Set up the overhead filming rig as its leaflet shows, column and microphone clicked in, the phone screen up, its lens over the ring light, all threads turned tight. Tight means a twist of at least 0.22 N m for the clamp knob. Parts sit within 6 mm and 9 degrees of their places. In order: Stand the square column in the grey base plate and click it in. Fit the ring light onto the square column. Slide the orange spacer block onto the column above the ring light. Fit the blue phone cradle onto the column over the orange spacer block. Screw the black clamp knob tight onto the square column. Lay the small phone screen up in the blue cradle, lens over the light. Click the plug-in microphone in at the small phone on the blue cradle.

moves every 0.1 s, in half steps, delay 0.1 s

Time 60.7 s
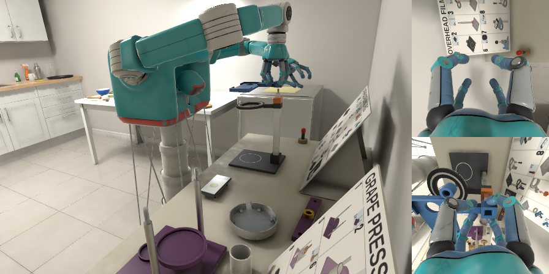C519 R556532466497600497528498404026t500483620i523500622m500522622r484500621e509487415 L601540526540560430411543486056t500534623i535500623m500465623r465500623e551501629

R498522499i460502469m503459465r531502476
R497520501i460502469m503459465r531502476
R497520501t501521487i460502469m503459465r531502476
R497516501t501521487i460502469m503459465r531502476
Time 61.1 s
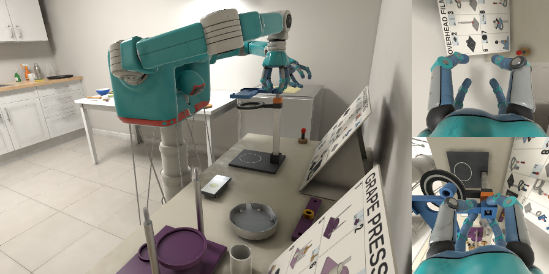C519 R556537466497600496527497404026t500483620i523500622m500522622r484500621e510490415 L601540526540560430411543486056t500534623i535500623m500465623r465500623e551501629

R499514502t501521487i460502469m503459465r531502476
R499510502t501521487i460502469m503459465r531502477
R498506499t501521487i460502469m503459465r531502477
Rt501521487i460502469m503459465r531502477
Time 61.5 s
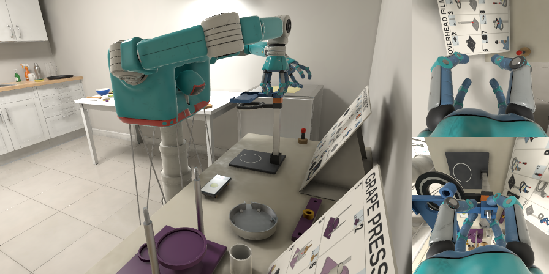C519 R556540467497600496528497404026t500483620i523500621m500522622r484500621e510492415 L601540526540560430411543486056t500534623i535500623m500465623r465500623e551501629

R498502499499500502500t501521487i460502469m503459465r531502477
Rt501521487i460502469m503459465r531502477
Rt501521487i460502469m503459465r531502477
Rt501516491i467502479m502466476r525502484
Rt500506497i487501495m501486494r509501496
Rt500499500i500500501m500501500r499500500
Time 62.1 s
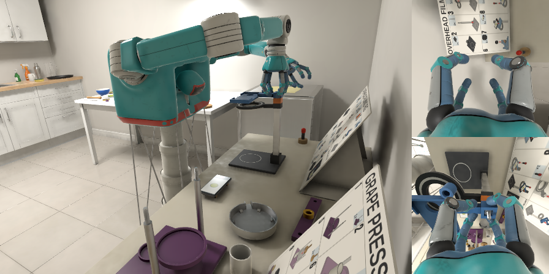C519 R556540466497600496527497404026t500483620i523500621m500522622r484500621e510492415 L601540526540560430411543486056t500534623i535500623m500465623r465500623e551501629

Rt500498500i502500500m500502500r498500500
Rt500497500i503500501m500503500r497500500
Rt500496500i504500501m500503500r497500500
Rt500487501i512500501m500510500r485500501
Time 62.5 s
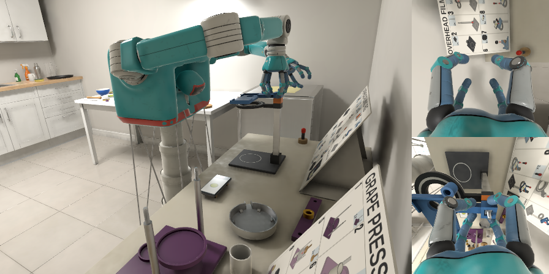C519 R556540466497600496528497404032t500480621i526500621m500526623r481500622e510492415 L601540526540560430411543486056t500534623i535500623m500465623r465500623e551501629

Rt500485502i513500501m500511500r484500501
Rt500489502i509500501m500508500r487500501
Ri501500500m500503500
hold
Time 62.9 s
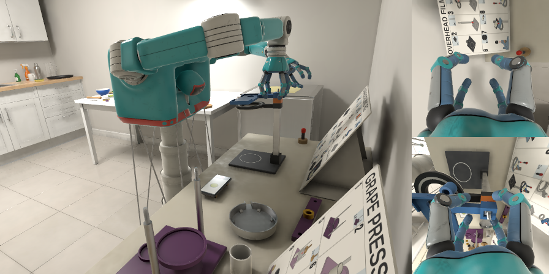C519 R556541466496600496528497404055t500467622i537500623m500535623r467500623e510492415 L601540526540560430411543486056t500534623i535500623m500465623r465500623e551501629

Ri497500500m500499500
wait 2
R499490502
R498480499
R496466499
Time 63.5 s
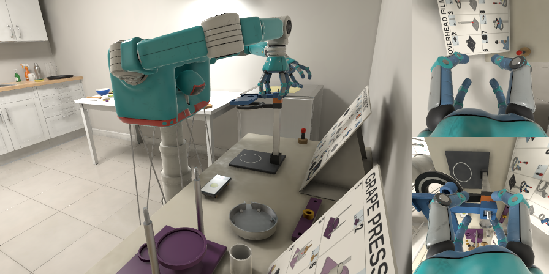C519 R556541466496600496528497404056t500465623i535500623m500535623r465500623e510492415 L601540526540560430411543486056t500534623i535500623m500465623r465500623e551501629

R494454494499500496500t500504500i496500500m500496500r503500500
R485444482499500491500i495500500r504500500
R475440468498502487500t500504500i495500500m500495500
R463438452497504478500t500501500i499500500m500499500r500500501
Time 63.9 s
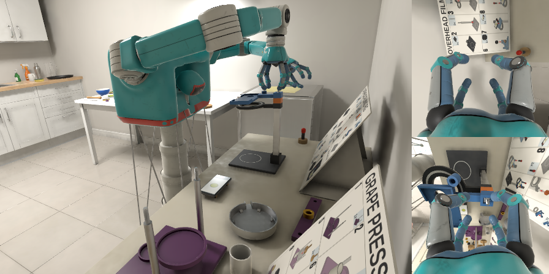C519 R556533465499600496528496404053t500467623i533500623m500533623r466500623e508487413 L601540526540560430411543486056t500534623i535500623m500465623r465500623e551501629

R453438438495504471500t500509498i487500496m500487497r512500497
R446438427496506469500t500501500i499500500m500499500r502500500
R443438424496506469500t500508497i488500496m500488496r512500496
R445440425496506467500t500497501i505500501m500504501r497500501
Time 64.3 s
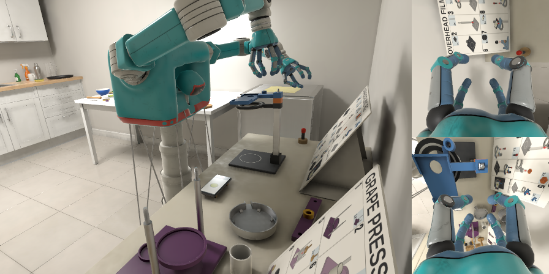C519 R546518452519598492523488403038t500474622i524500621m500525622r474500622e495480398 L601540526540560430411543486056t500534623i535500623m500465623r465500623e551501629

R445442425494506466500i504500501
R443442424494506468500
R443440424496506469500r497500501
R443442424496506467500i502500501
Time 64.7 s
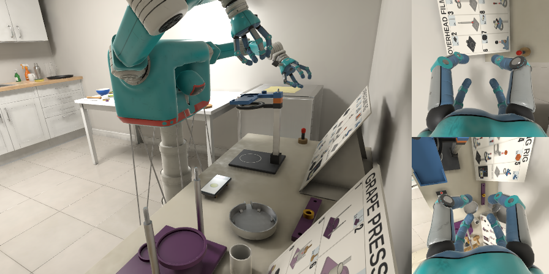C519 R535506435543590487514480403043t500472623i527500622m500528622r472500622e474475383 L601540526540560430411543486056t500534623i535500623m500465623r465500623e551501629

R443446424496506469500
R441458424496510473500
R441474424497514478500e367504488
R440494421498518487500e367504500
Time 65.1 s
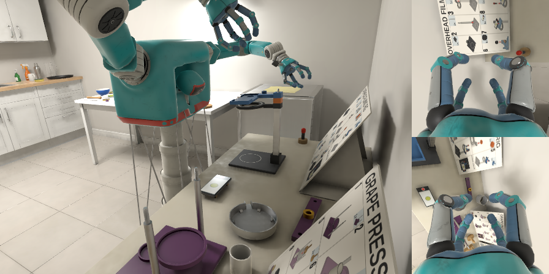C519 R523495418561577482503475403044t500471623i529500623m500529623r471500623e447476375 L601540526540560430411543486056t500534623i535500623m500465623r465500623e551501629

R437510422502522494500
R433524421503526499500
R435530422504528501500
R433534421503530503500
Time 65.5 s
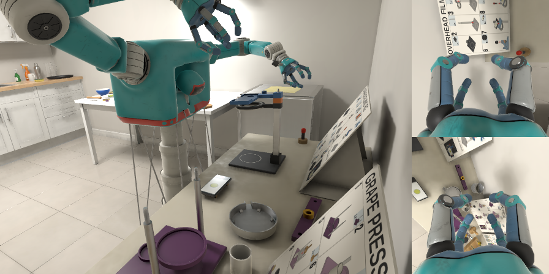C519 R510497401562573472486475404044t500471623i529500623m500529623r471500623e419477377 L601540526540560430411543486056t500534623i535500623m500465623r465500623e551501629

R433534421503530503500
R433536421504530501500
R435536422504528501500e429500550
R435534422503528503500
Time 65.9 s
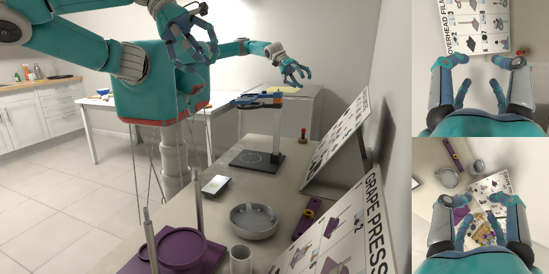C519 R496505383554575461466477409044t500471623i529500623m500529623r471500623e397476388 L601540526540560430411543486056t500534623i535500623m500465623r465500623e551501629

R434534419503530503500
R433534421504530501500
R435534422504528501500
R437538424505528504500
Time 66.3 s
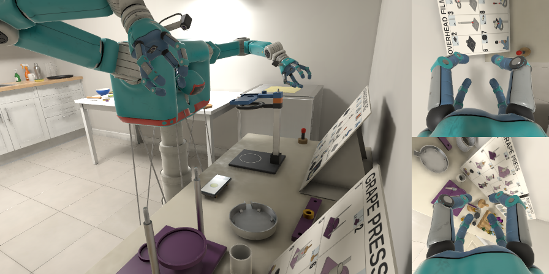C519 R483512368545577454449479416044t500471623i529500623m500529623r471500623e386475398 L601540526540560430411543486056t500534623i535500623m500465623r465500623e551501629

R439544425507526504500e489500513
R443552431509524505500
R445560437511522506500
R447570443515518507500
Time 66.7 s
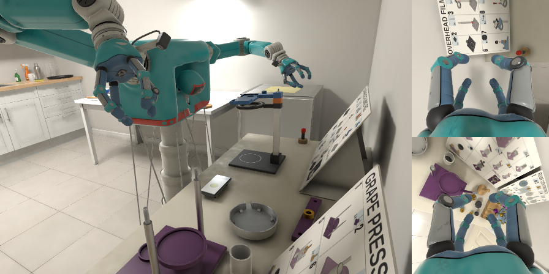C519 R468523349532581450433482428044t500471623i529500623m500529623r471500623e384475401 L601540526540560430411543486056t500534623i535500623m500465623r465500623e551501629

R452576446516516508500
R454580449518514508500
R454582449518514508500
R454580449518514508500e527516465
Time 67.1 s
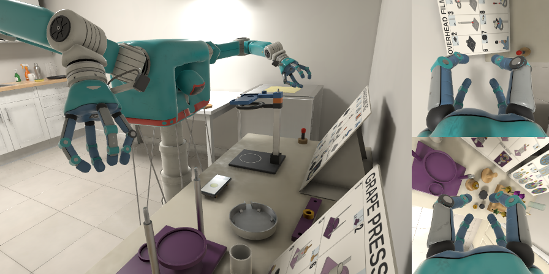C519 R457540337521588457425487435044t500471623i529500623m500529623r471500623e387474398 L601540526540560430411543486056t500534623i535500623m500465623r465500623e551501629

R453580451519516506500
R454580449519516506500
R452582448518514508500
R454582449518514508500
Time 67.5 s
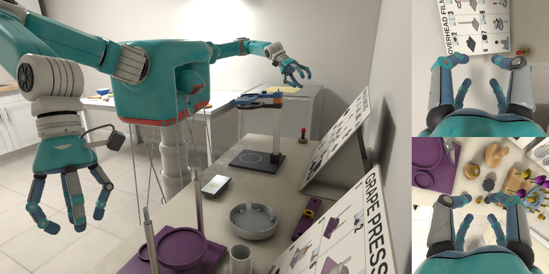C519 R447558326512594468418491443044t500471623i529500623m500529623r471500623e394478390 L600540526540560430411543486056t500534623i535500623m500465623r465500623e551501629

R454580449518514508500
R454580449520514509500
R455576451519514506500
R460570455515514505500
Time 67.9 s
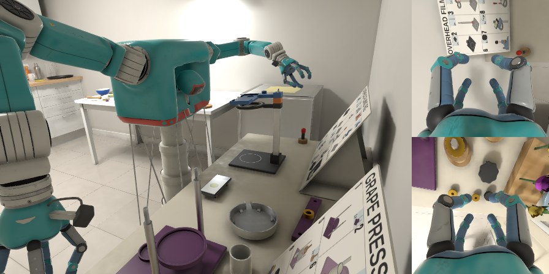C519 R436577315503598482413494451044t500471623i529500623m500529623r471500623e407485379 L600540526540560430411543486056t500534623i535500623m500465623r465500623e551501629

R467558460513512506500
R478540472509508503500
R485524482504504501500
R492510493502502501500
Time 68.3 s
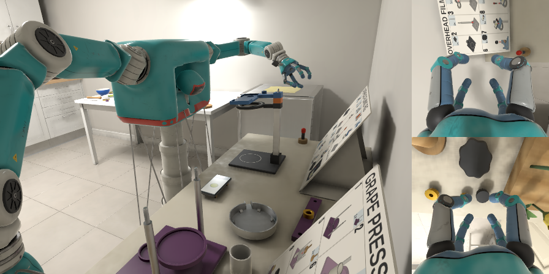C519 R429590307498600493410495458044t500471623i529500623m500529623r471500623e421498371 L601540526540560430411543486056t500534623i535500623m500465623r465500623e551501629

hold
hold
hold
hold
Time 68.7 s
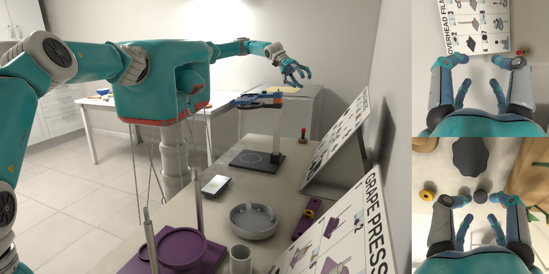C519 R428592306498600494409495458044t500471623i529500623m500529623r471500623e423500370 L601540526540560430411543486056t500534623i535500623m500465623r465500623e551501629

R499504497
R499514497
R499526497
R499532497497500501500
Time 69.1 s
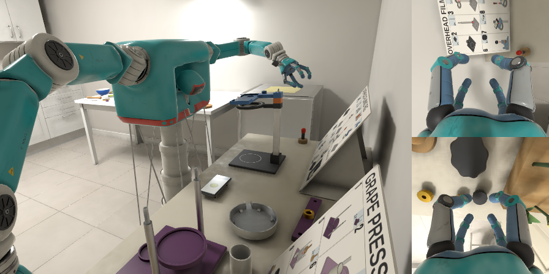C519 R428593305497600494409495458044t500471623i529500623m500529623r471500623e423502370 L601540526540560430411543486056t500534623i535500623m500465623r465500623e551501629

R500532500
R500528500
R500522500
R498512499
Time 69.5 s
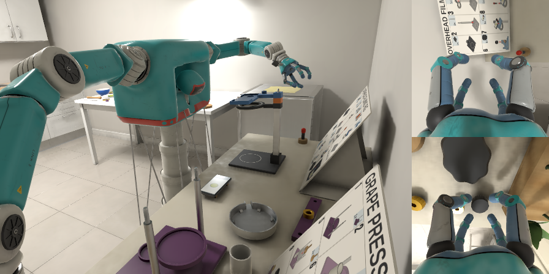C519 R428601305497600493409494458044t500471623i529500623m500529623r471500623e425508370 L601540526540560430411543486056t500534623i535500623m500465623r465500623e551501629

R500504500
hold
hold
Rt500504500i495500500m500497500r503500500
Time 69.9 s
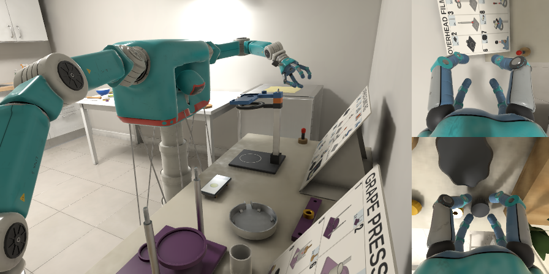C519 R428602305497600493409494458044t500471623i529500623m500529623r471500623e426510369 L601540526540560430411543486056t500534623i535500623m500465623r465500623e551501629

Rt500511500i488500500m500489500r511500500
R497498501t500505500i495500499m500496500r505500500
Rt500509496i486500494m500486495r514500495
Rt500519490i471500483m500472484r528500484
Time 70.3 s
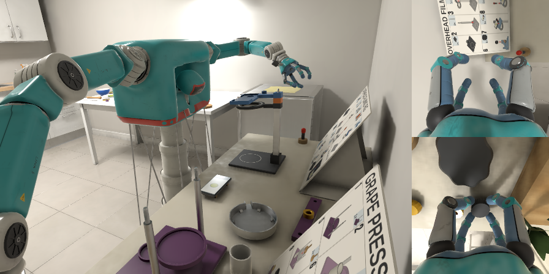C519 R428602305497600493409494458034t500477623i524500624m500524623r476500623e426510369 L601540526540560430411543486056t500534623i535500623m500465623r465500623e551501629

Rt500529480i460500469m500460469r540500469
Rt500529480i460500468m500460468r539500468
Rt500528481i461500469m500461469r539500469
Ri462500470m500462470r538500470
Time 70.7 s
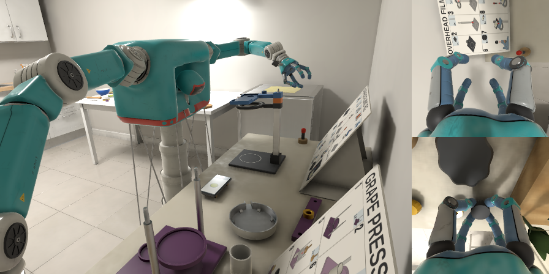C519 R428603305497600493409494459025t500481621i519500621m500519621r481500621e426510369 L601540526540560430411543486056t500534623i535500623m500465623r465500623e551501629

hold
hold
R500490500
R500480500
